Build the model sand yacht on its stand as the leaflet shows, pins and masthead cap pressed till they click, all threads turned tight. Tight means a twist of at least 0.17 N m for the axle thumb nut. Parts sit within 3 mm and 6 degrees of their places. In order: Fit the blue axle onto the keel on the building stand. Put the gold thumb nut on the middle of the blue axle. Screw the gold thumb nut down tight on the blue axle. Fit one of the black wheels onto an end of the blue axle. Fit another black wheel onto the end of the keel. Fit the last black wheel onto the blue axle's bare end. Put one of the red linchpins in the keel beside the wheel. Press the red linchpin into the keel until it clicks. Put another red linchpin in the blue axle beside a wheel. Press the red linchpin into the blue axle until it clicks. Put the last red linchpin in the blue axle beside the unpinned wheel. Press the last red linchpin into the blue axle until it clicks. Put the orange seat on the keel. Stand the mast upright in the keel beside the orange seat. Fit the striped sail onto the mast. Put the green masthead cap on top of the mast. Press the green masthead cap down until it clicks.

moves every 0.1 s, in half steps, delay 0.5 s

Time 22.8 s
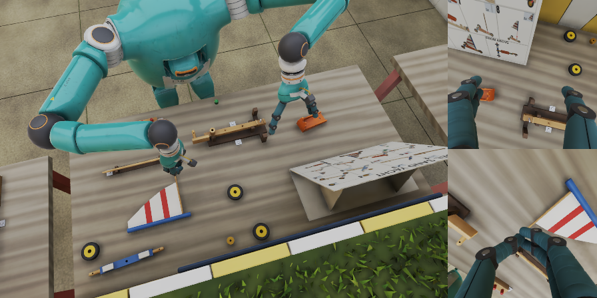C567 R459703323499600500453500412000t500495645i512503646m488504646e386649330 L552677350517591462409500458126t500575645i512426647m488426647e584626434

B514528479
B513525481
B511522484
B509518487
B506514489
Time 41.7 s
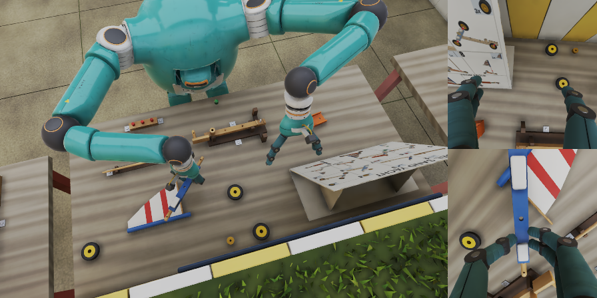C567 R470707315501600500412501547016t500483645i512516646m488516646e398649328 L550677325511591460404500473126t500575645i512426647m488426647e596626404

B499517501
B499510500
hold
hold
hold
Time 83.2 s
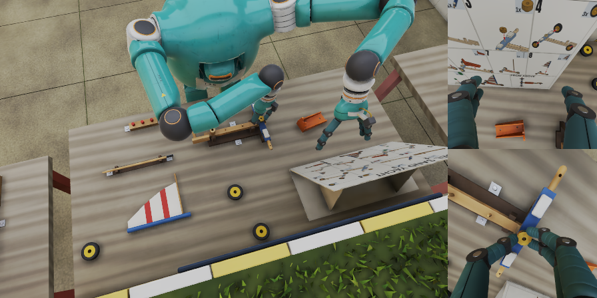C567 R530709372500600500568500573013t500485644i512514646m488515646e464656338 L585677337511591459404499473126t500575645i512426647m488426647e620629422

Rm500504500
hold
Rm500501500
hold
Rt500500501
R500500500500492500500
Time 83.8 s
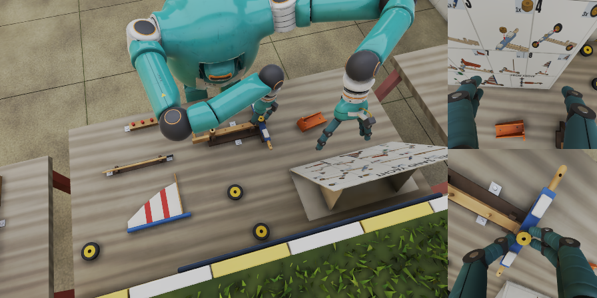C567 R530709372500600500568500574025t500479645i512521646m488521647e464656338 L585677337511591459404499473126t500575645i512426647m488426647e620629422

R502500501500454500500
R502498501498414499500
R502498501498394499500
R502500501500390500500
R502500501500388500500
R503500499500388500500
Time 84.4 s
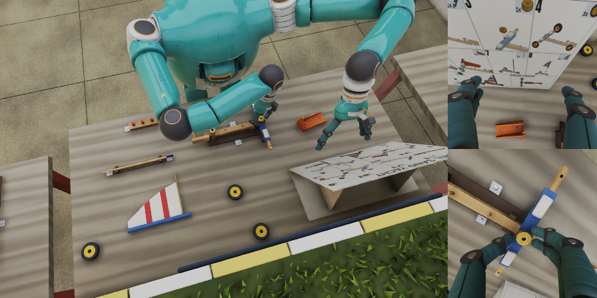C567 R530709372500600500557500582029t500476646i512523646m488523647e465656338 L585677337511591459404499473126t500575645i512426647m488426647e620629422

R501500498500388500500
R502500501499388502500
R501500503499390502500
R501500503500388500500
R499500502500388500500
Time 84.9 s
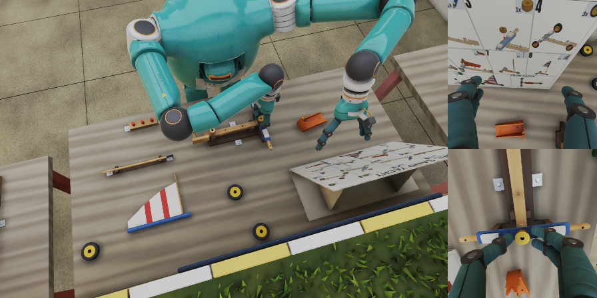C567 R531709372501600500460500592029t500476646i512523646m488523647e465656338 L585677337511591459404499473126t500575645i512426647m488426647e620629422

R500500500500388500500
R499500502500388500500
R499500502500388500500
R499500502499388502500
R500500500499388502500
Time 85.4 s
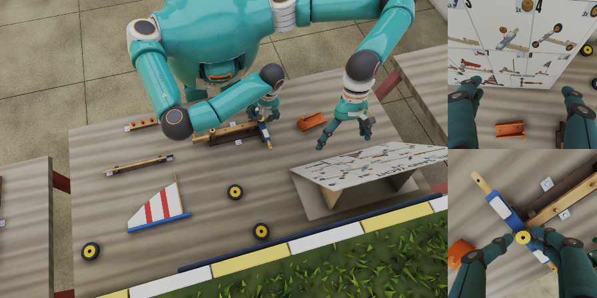C567 R531709372501600500401501513029t500476646i512523646m488523647e465657338 L585677337511591459404499473126t500575645i512426647m488426647e620629422

R499500502500388500500
R497500501500390500500
R497500501500388500500
R498500499500388500500
R498500499500390500500
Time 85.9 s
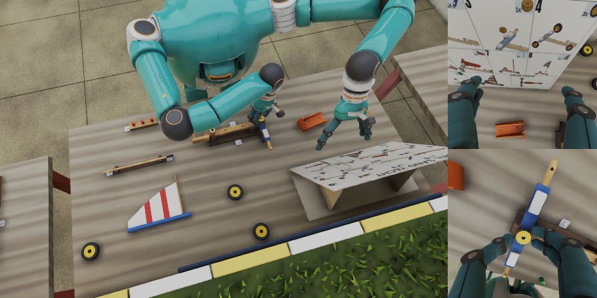C567 R531709373500600500438500421029t500476646i512523646m488523647e465657338 L585677337511591459404499473126t500575645i512426647m488426647e620629422

R498500499499390502500
R500500500499388502500
R501500498500388500500
R499500497502388501500
R499500497500388500500
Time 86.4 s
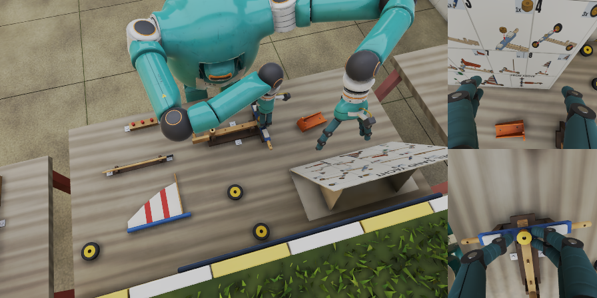C567 R530709373501600500535500406029t500476646i512523646m488523647e465657338 L585677337511591459404499473126t500575645i512426647m488426647e620629422

R500500500500390500500
R500500500499398502500
R500500500499434502500
R501500498500474500500
hold
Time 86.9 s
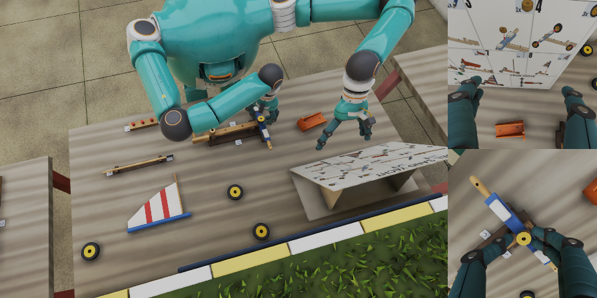C567 R530709372501600500599499483029t500476646i512523646m488523647e464657338 L585677336511591459404499473126t500575645i512426647m488426647e620629422

hold
Rt500505500i500497501m500496500
R498498499t500506500i500496501m500495500
Rt500506500i500495500m500495500
Rt500506500i500494500m500495500
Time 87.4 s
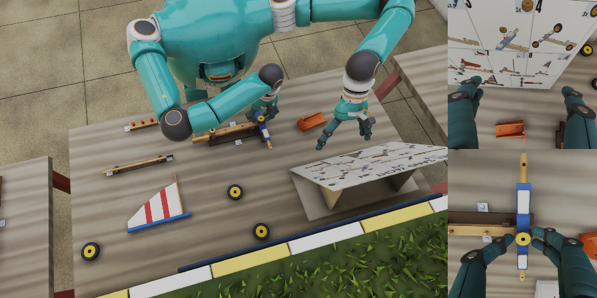C567 R530709372500600500595500533029t500476646i512523646m488523647e465657338 L585677337511591459404499473126t500575645i512426647m488426647e620629422

Rt500501500i500494500m500495500
Rt500500499i500494500m500500499
Rt500512495i500493497m500492497
Rt500523490i500487494m500485494
Rt500524489i500486493m500484494
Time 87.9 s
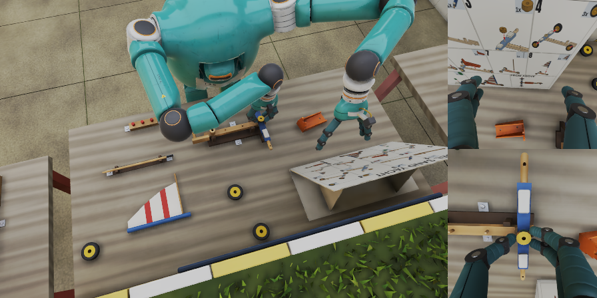C567 R530709372500600500595500532019t500482646i512518647m488518647e464657338 L585677337511591459404499473126t500575645i512426647m488426647e620629422

Rt500520491i500486494m500485495
Rm500485494
hold
R500500500500508500500
R500500500500546500500
R502500501500586500500
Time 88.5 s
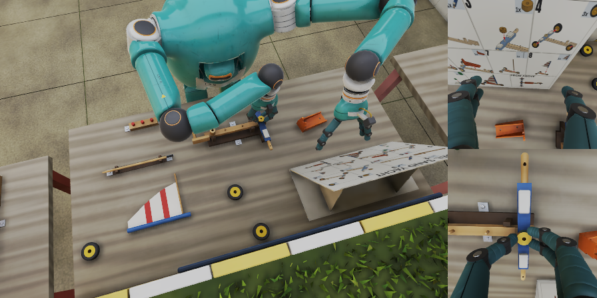C567 R530709372500600500595500532014t500485645i512515646m488517646e464657338 L585677337511591459404499473126t500575645i512426647m488426647e620629422

R502500501500606500500
R501500503500610500500
R499500502500612500500
R500500500500612500500
R502500501500612500500
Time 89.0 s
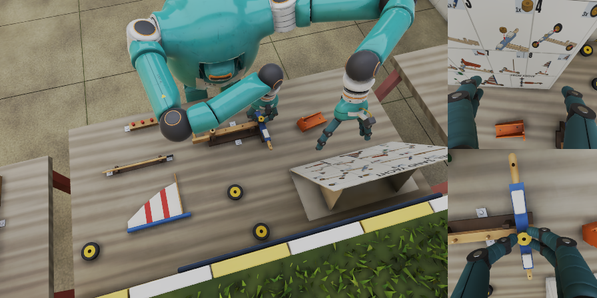C567 R530709372500600500600500500014t500485645i512515646m488517646e464657338 L585677337511591459404499473126t500575645i512426647m488426647e620629422

R502500501500612500500
R502500501499612497500
R500500500499612497500e498492499
R501500498500612500500
R501500498500612500500
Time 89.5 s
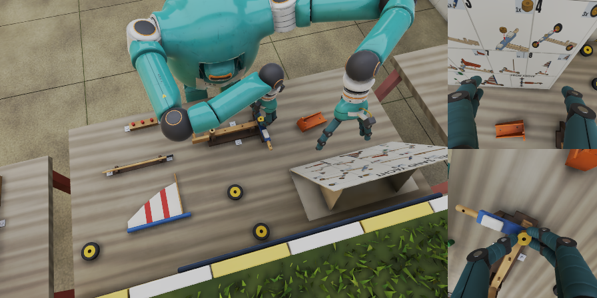C567 R530709372500600500552500414014t500485645i512515646m488517646e465657338 L585677337511591459404499473126t500575645i512426647m488426647e620629422

R503500499501610498500t500520490m500482493
R503500499501612498500t500521490i500486494
R501500498500612500500m500481493
R500500500500612500500i500485494
R500500500500612500500t500522489m500480492
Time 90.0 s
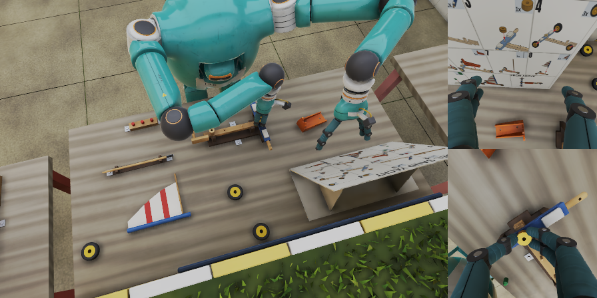C567 R531709372500600500453500412014t500485645i512515646m488517646e465656338 L585677337511591459404499473126t500575645i512426647m488426647e620629422

R501502498500612500500
R501502498500612500500
R500500500498612499500t500523489i500484494
R498500499498612499500t500524488i500483493m500478491
R498500499501612498500t500525487i500482492m500477490
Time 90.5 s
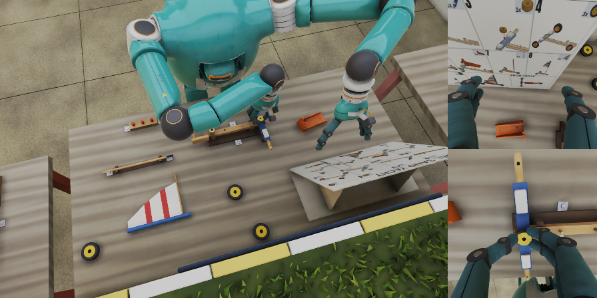C567 R531709372500600500400500496014t500485645i512515646m488517646e465656338 L585677336511591459404499473126t500575645i512426647m488426647e620629422

R500502500501610498500
R500502500500612500500
R499500502500612500500
R497500501500612500500
R497500501500612500500
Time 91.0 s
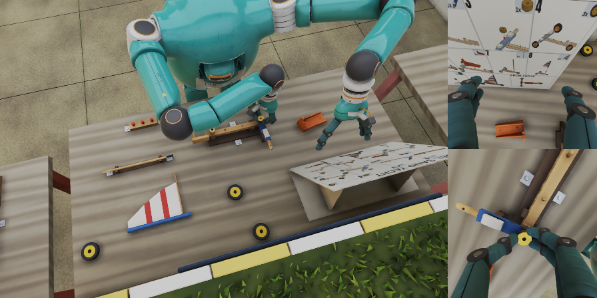C567 R531709372500600500445500584013t500486645i512515646m488517646e465656338 L585677337511591459404499473126t500575645i512426647m488426647e620629422

R499500502500604500500
R500500500500566500500
hold
R500500500500504500500
hold
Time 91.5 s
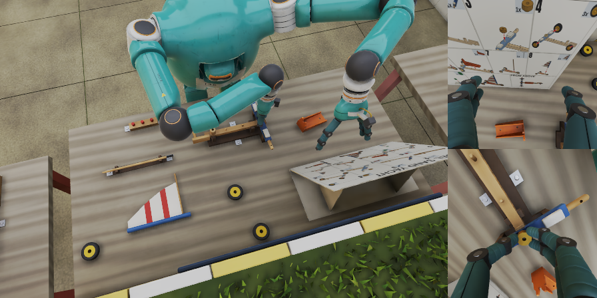C567 R530709372500600500544500590013t500486645i512514646m488517646e464656338 L585677337511591459404499473126t500575645i512426647m488426647e620629422

hold
Rt500519491i500486494m500482493
Rt500507497i500495498m500494498
Rt500499500i500501500m500501500
Rt500498500i500502500m500502500
Rt500497500i500503500m500503500
Rt500497500i500504500m500504500
Rt500494500i500506500m500504500
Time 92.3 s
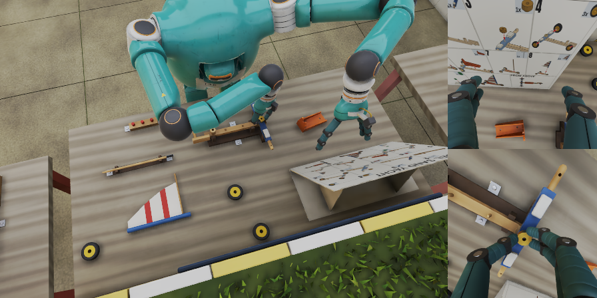C567 R530709372501600500568500573014t500485645i512514646m488517646e464656338 L585677337511591459404499473126t500575645i512426647m488426647e620629422

Ri500504500m500502500
hold
Rm500499500
hold
hold
R500500500500492500500
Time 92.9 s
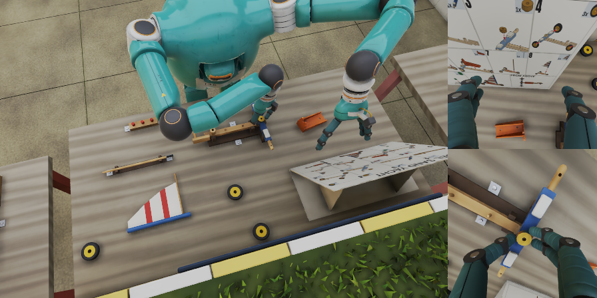C567 R530709372500600500568500573026t500479645i512521646m488523647e464656338 L585677337511591459404499473126t500575645i512426647m488426647e620629422

R500500500500454500500
R503498499502414501500
R503498499502394501500
R503500499500388500500
R502500501500388500500
R502500501500388500500
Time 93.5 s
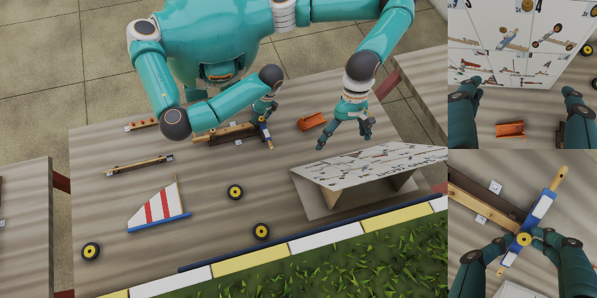C567 R530709372500600500557500582029t500476645i512522646m488522647e464656338 L585677337511591459404499473126t500575645i512426647m488426647e620629422

R502500501500388500500
R502500501500390500500
R502500501500388500500
R502500501500388500500
R499500502500388500500
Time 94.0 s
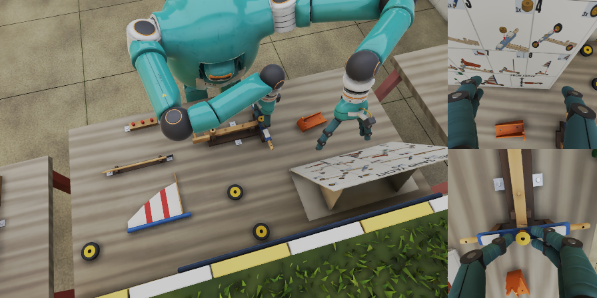C567 R531709372500600500460500592029t500476645i512522646m488522647e465656338 L585677337511591459404499473126t500575645i512426647m488426647e620629422

R499500502500388500500
R499500502500388500500
R499500502500388500500
R499500502500388500500
R499500502500390500500
